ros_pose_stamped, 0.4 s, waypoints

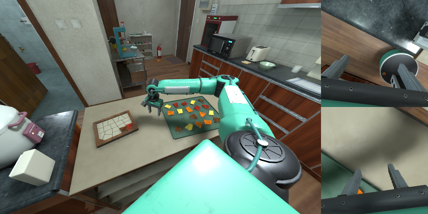R 564 -339 897, 0 0 -100, 88 47 0, 59. L 498 464 1057, 0 0 -100, 0 -100 0, 110. Base. Head -38 42. Camera 121 -50 1429, 59 -45 -67, -61 -79 0
right_pose: {position: {x: 0.5638, y: -0.3391, z: 0.8969}, orientation: {x: 0.513, y: 0.858, z: -0.001, w: 0.002}}
right_gripper: {position: 0.0588}
left_pose: {position: {x: 0.4980, y: 0.4642, z: 1.0570}, orientation: {x: 1.000, y: 0.001, z: -0.001, w: 0.001}}
left_gripper: {position: 0.1100}
base: {forward: 0.0000, left: 0.0000, turn_left: 0.000}
head: {pan: -0.655, tilt: 0.736}

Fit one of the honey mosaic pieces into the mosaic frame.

right_pose: {position: {x: 0.5398, y: -0.4724, z: 0.8759}, orientation: {x: 0.324, y: 0.946, z: -0.001, w: 0.000}}
left_pose: {position: {x: 0.4979, y: 0.4639, z: 1.0571}, orientation: {x: 1.000, y: 0.001, z: 0.000, w: 0.001}}
base: {forward: 0.0000, left: -0.0001, turn_left: 0.000}
